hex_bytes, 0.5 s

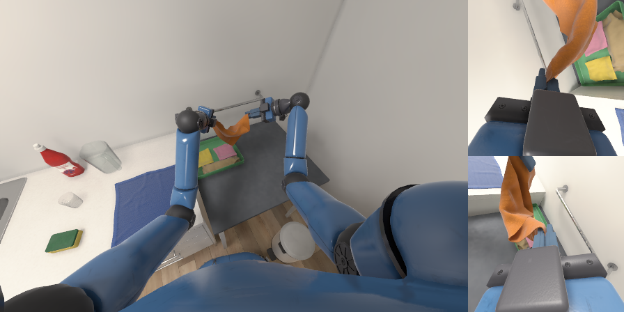R 68 460 600, -83 49 28, -3 -54 84, 5. L -99 448 562, 19 57 80, -30 81 -51, 6. Base. Head -10 52. Camera 1631, 0 79 61, 100 0 0

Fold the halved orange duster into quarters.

800800800800800800F33800800800800800800F1F800800800800800
